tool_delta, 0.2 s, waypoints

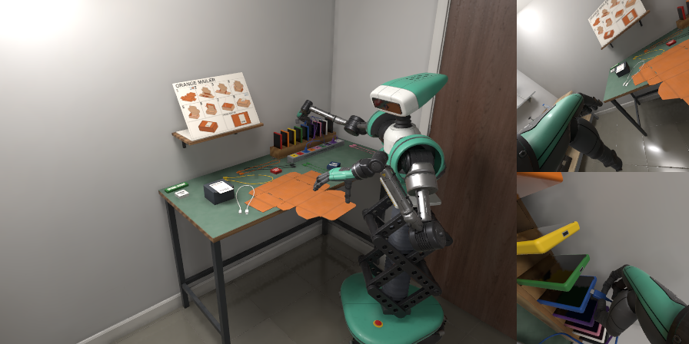R 294 738 2367, 50 74 45, -63 -4 77, 1, tips 18 34 106, 19 56 108, 7 45 63, -10 43 56, -22 42 51. L 245 639 1182, -23 96 15, 82 27 -51, 96, tips 15 12 123, 21 -106 124, 4 -106 125, -13 -107 122, -28 -104 102. Base. Camera 1763, -2 42 91, 100 4 0

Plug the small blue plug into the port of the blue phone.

R499501501500500500499t503516492i502484490m500499500r500500500l501499501 L500500500 B500500500
